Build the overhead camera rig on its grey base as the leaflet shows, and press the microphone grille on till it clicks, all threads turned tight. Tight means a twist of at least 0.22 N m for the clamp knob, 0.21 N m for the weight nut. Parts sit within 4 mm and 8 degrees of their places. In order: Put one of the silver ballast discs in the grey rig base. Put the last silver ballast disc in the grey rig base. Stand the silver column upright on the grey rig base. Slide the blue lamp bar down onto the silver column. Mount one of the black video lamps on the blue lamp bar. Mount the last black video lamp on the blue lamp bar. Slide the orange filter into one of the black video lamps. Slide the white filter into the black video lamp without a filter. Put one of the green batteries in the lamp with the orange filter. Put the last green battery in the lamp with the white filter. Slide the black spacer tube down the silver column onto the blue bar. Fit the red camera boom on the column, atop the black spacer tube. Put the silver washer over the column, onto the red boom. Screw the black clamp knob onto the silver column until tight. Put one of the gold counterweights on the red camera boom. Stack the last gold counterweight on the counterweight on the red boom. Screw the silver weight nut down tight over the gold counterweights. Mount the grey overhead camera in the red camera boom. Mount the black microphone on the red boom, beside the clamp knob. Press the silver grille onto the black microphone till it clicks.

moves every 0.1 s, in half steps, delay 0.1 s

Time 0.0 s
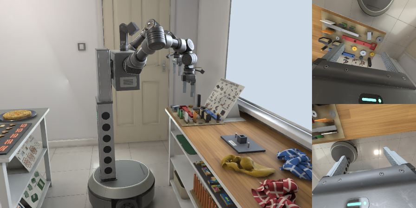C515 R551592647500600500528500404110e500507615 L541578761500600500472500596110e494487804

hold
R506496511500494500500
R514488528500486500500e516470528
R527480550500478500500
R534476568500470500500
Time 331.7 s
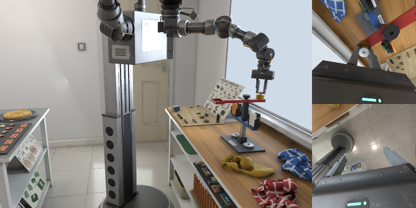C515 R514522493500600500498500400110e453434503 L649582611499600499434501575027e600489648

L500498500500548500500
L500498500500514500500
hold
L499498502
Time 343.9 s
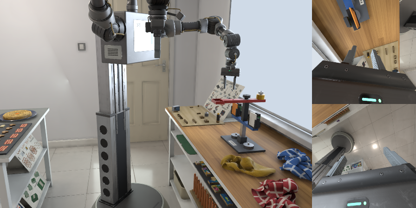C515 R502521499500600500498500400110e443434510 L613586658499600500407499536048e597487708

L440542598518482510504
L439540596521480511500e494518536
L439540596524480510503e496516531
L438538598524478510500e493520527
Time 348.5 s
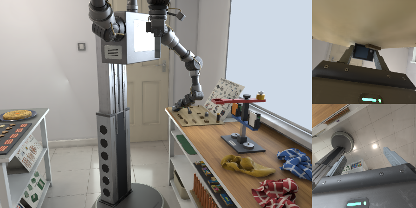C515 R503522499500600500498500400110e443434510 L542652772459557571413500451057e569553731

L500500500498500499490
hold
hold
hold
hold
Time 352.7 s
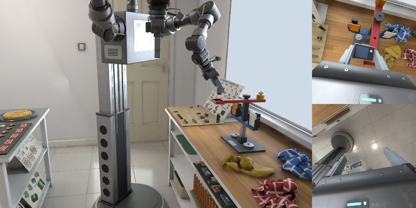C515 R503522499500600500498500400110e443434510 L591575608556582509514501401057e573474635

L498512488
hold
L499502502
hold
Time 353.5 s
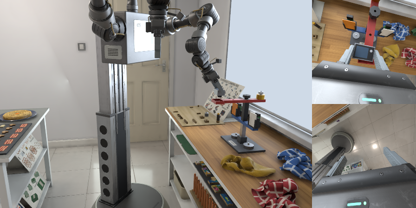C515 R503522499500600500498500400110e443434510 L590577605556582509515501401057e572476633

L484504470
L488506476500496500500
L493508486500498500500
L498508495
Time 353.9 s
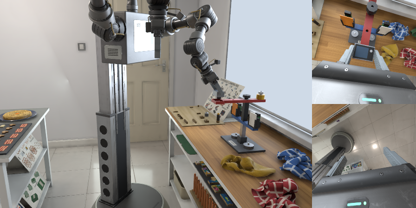C515 R503522499500600500498500400110e443434510 L588578599556582511518501402057e569478628

L501510503
L501510503
L499514502
L498520499
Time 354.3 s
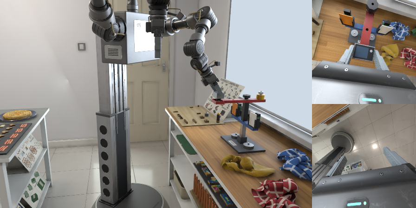C515 R503521499500600500498500400110e443434510 L588581600556582510518500402057e569480628

L498524499
L500522500
hold
hold
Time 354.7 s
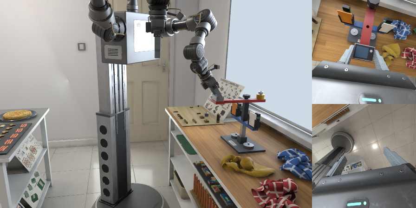C515 R503522499500600500498500400110e443434510 L588585599556582510518500402057e569484627

L499500502
hold
hold
hold
L500504500
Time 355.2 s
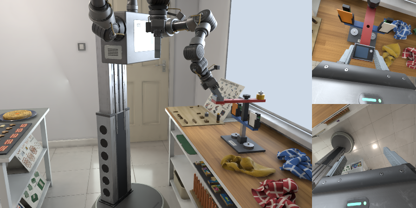C515 R503522499500600500498500400110e443434510 L588585600557582510518500402057e569484627

L500510500
L500510500
hold
hold
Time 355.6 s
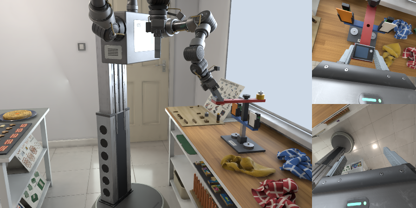C515 R503521499500600500498500400110e443434510 L588587599556582510518500402057e569485627

hold
L500502500
L499502497501498498500
L499502491501496498500
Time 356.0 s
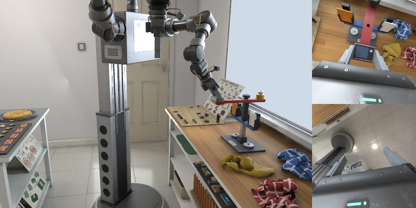C515 R503522499500600500498500400110e443434510 L588587599557582511518500402057e568486627

L501502487501494498500
L502500490
L502500494498498499500
hold
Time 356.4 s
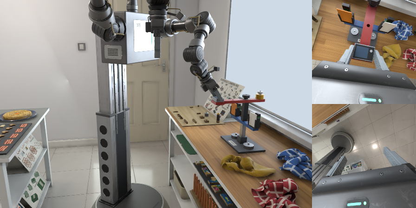C515 R503521499500600500498500400110e443434510 L588587598557581513521501402057e567487625

hold
L502500501498502499500
L500500504
L501500507500504500500
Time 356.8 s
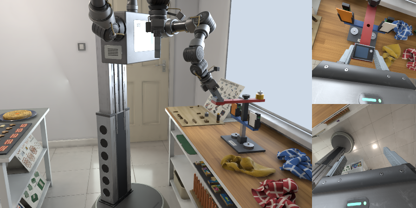C515 R503522499500600500498500400110e443434510 L588587598557582511520500402057e568486626

L501500509500504500510
hold
hold
hold
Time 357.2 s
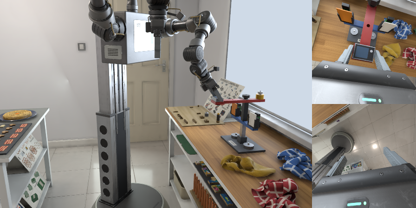C515 R503521499500600500498500400110e443434510 L588587600557582510518500402067e569486627

hold
hold
hold
L499476502
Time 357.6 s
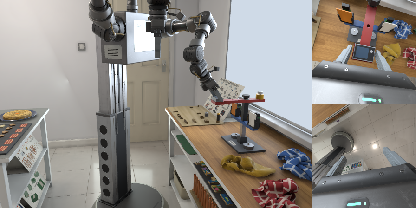C515 R503522499500600500498500400110e443434510 L588587599557582510518500402067e568486627

L499454502e500458506
L501448507499500502500e504452512
L503460519500500504500e514460523
L511470546498500510500e538460550
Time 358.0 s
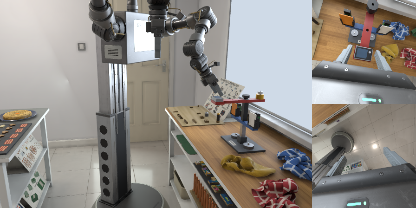C515 R503522499500600500498500400110e443434510 L588578601556582510518500402067e570478629

L519480573498500516500
L525492597495500522500
L526504608496500526494
L527516613494500530500
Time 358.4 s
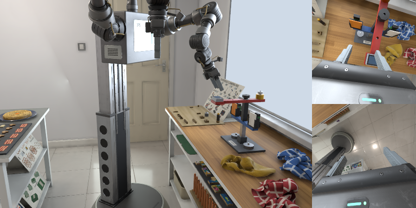C515 R503522499500600500498500400110e443434509 L592576618544589508518500402064e583472649

L525526612495500533492e574524665
L524534610495500533500e562540673
L525540608496500531495e547560673
L525546608494500530500e529562666
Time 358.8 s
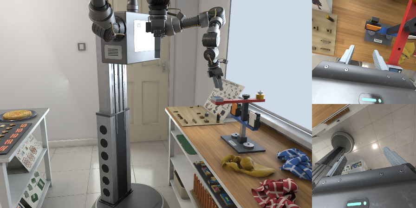C515 R503522499500600500498500400110e443434510 L597582640524597504517500402051e596479683

L524550605494498530494e513566657
L523554601493500527500e498560636
L522558598494500524495
L523562596498500516500
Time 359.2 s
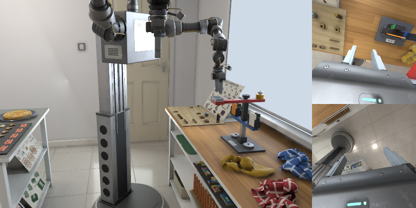C515 R503522499500600500498500400110e443434509 L601592658507600501518500402040e598488706

Re498500499 L524564592499500508495e481552583
L524568592e479556571
L525574591
L527576587500500500500
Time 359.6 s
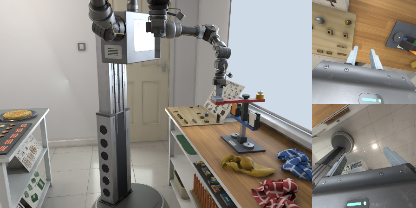C515 R503521499500600500498500400110e443433509 L607607680500600500518500402035e593500726

L524580584
L522580576e478552538
L519580569e483550525
L515568554e488542512
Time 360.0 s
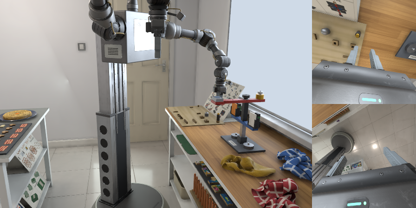C515 R503522499500600500498500400110e443434509 L611622694500600500518500402035e590507731

L510548534
L506532518
L501520507
hold
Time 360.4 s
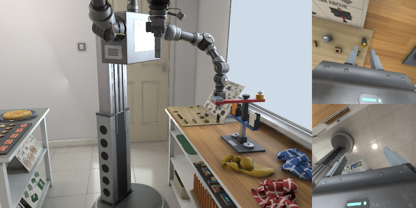C515 R503521499500600500498500400110e443434509 L613631700500600500518500402035e588514733

L500502500
hold
hold
L500500500
L500512500
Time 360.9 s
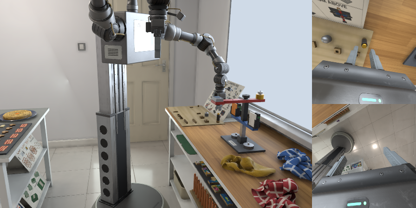C515 R503521499500600500498500400110e443434509 L613632700500600500518500402035e588515732

L500534500
L503552499
L502558501
L503554499
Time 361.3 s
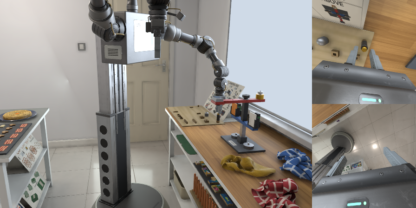C515 R503522499500600500498500400110e443434509 L614641700500600500518500402035e588521728

L500546500
L500532500
L500516500
hold
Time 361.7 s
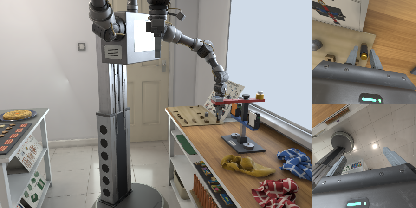C515 R503522499500600500498500400110e443434509 L614648700500600500518500402035e588527725

hold
L500498500500500500493
hold
hold
hold
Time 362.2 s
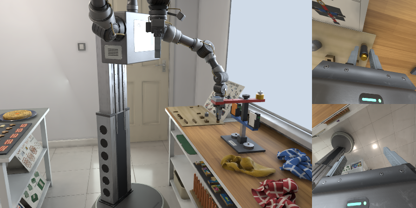C515 R503522499500600500498500400110e443434509 L614648700500600500518500402028e588527725

L499500502500500500472
hold
hold
L500500500
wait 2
L500478500
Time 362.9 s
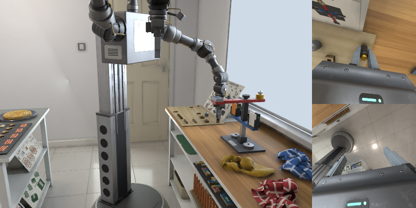C515 R503522499500600500498500400110e443434509 L614648700500600500518500402021e588527725

L499456497
L501440487
L499436476
L499426456e513450499
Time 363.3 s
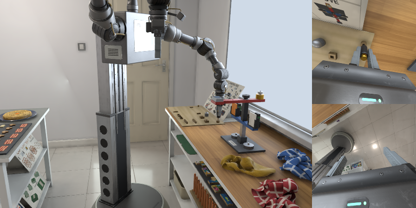C515 R503522499500600500498500400110e443434509 L614641699500600500518500402021e588522728

L499414439e517446490
L499410428e519448480
L497410423
L497414419
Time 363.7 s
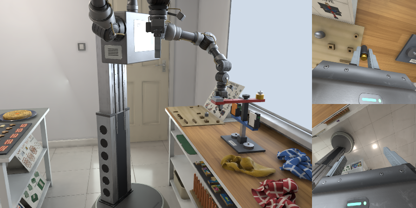C515 R503522499500600500498500400110e443434509 L614622687501600500518500402021e592509726

L498418417
L499422415
L500424411
L500426407
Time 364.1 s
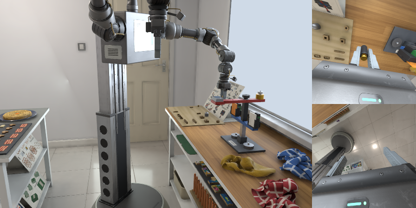C515 R503521499500600500498500400110e443434509 L613606670500600500518500402021e596502716

L499430404500496500500e515460426
L499434402500486500500
L498438402500474500500
L497442397500466500500
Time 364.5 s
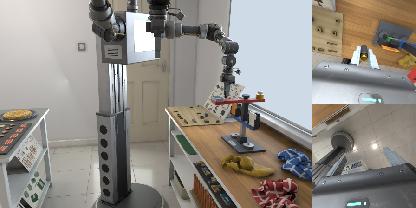C515 R503522499500600500498500400110e443434509 L613592651501600500524500403021e598495701

L498446395500462500500e499460402
L499454393499462502500e494462400
L499458393500462500500e486462397
L498468391500464500500e481476395
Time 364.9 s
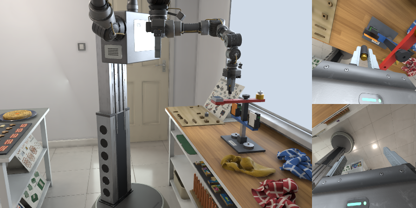C515 R503522499500600500498500400110e443435510 L613582630500600500548500412021e597488681

L500472396500468500500e476480397
L498486417500478500500e477500415
L499494441498488499500e483504443
L500498463
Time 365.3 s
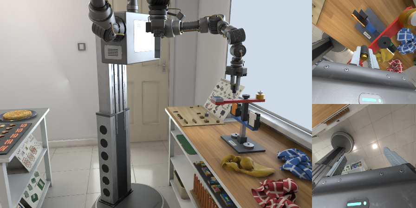C515 R503522499500600500498500400110e443434509 L612577610500600500564500423021e592487663

L501500481
hold
hold
hold
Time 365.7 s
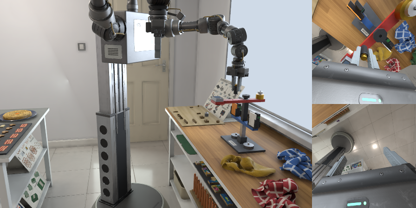C515 R503522499500600500498500400110e443434509 L612577607500600499565500424021e592487661

hold
L489500491503500499500
L479500483
L477504482
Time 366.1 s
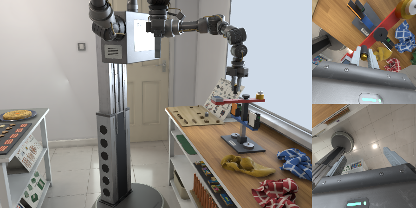C515 R503521499500600500498500400110e443434509 L611577606500600500565500424021e591487660

L482508486
L490510494
L496510498
L500510500
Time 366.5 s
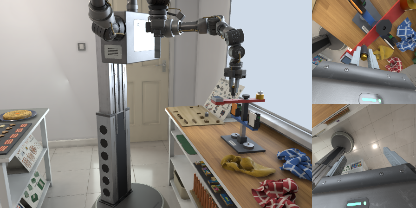C515 R503522499500600500498500400110e443434509 L608579603501600501565500424021e590488657

L500510500
L500512500
L499516502
L499512502
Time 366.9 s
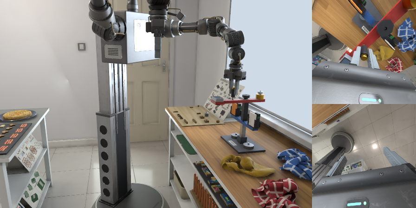C515 R503522499500600500498500400110e443434509 L608582603500600501565500424021e590490657

hold
hold
L500500500
hold
L500504500
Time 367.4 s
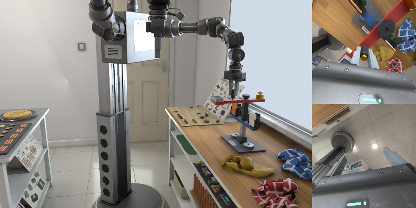C515 R503522499500600500498500400110e443434509 L608582603500600501565500424021e590490657

L500514500
L500516500
L500510500
hold
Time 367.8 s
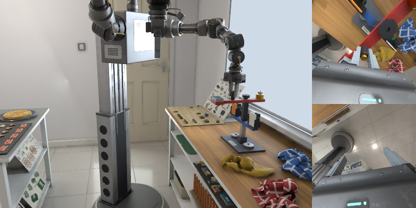C515 R503522499500600500498500400110e443434509 L608585603500600501565500424021e590492656

hold
L499500502500500500510
hold
hold
hold
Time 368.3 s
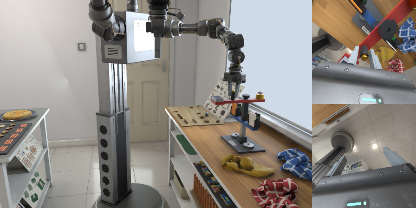C515 R503522499500600500498500400110e443434509 L608585603500600501565500424031e590492657

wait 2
L500474500
L500450500
L500438500
L498448506e498454506
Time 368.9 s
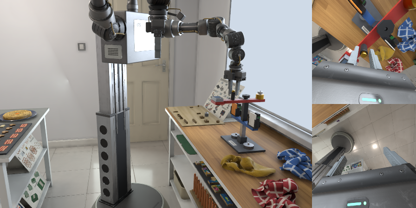C515 R503522499500600500498500400110e443434509 L608579603501600500565500424031e590487658

L497460523e503452523
L497474549
L495490580
L494500604
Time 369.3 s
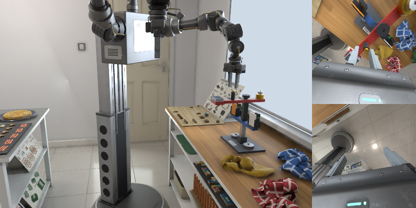C515 R503522499500600500498500400110e443434509 L608572608501600501565500424031e591481663

L494510619
L493518621
L492528618502500501500e512506607
L491534615502500501503
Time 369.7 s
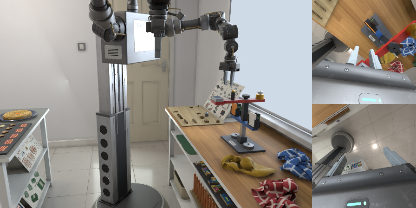C515 R503521500500600500498500400110e443434509 L606574633501600500565500424031e597481690

L491536611
L491540615500500500503
L492546614
L493548612
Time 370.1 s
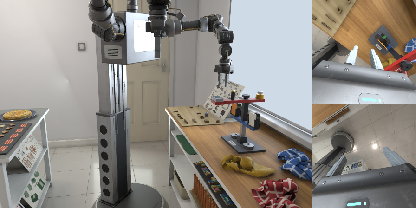C515 R503522499500600500498500400110e443434509 L605580653501600501565500424036e597484706

L493552610
L493554605502500501504e477524586
L493558605e473530586
Re502500501 L493558601500500500500e466544588
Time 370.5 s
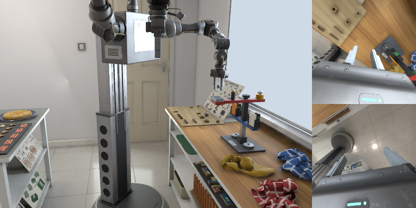C515 R503521499500600500498500400110e443434509 L603591675501600501565500424040e593490725

L494562604
L495564602500500500503
L495568602
L492570598e456540564
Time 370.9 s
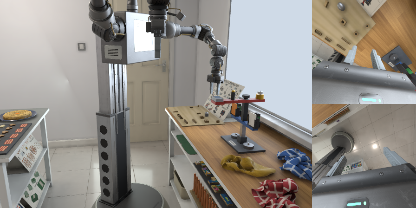C515 R503521499500600500498500400110e443434509 L602605698500600501565501424043e584500745

L493570595e461536553
L493574595
L495576591498502499500
L494578588
